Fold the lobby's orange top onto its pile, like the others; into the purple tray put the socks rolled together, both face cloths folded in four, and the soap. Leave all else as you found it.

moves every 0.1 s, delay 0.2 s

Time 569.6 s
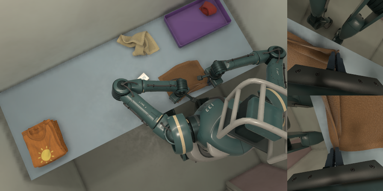C583 R601812307510598481456522587004e669760333 L553811283509598481425494434004e475740286

R506495488493501496500 L506494488493499496500
R508496485492500496500 L507496485491499496500
R508499484491500496500 L508498484491500496500
R508501484492500496500 L509501484492500496500
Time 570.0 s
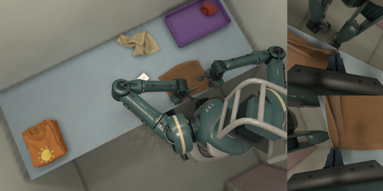C583 R603810302514595472458532585004e669761333 L555809278514595471425492434004e474741285

R508503485493500496500 L508503484493500497500
R507505487493500497500 L506504486494500497500
R505505490495500497500 L505505490495500498500
R503503494497500498500 L503504494497500499500
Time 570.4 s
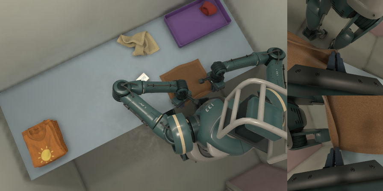C583 R607811296519590461460543581004e669763331 L559810271519590462424489436004e475745285

L502501497
hold
R500500500
hold
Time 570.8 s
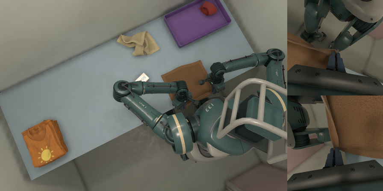C583 R607812294520589459460546580004e669764331 L560811270520589459424488436004e475746285

R500499500500500500540
R501497501501500501500
R501495502
R501495503501499500500
R501496502501499500500
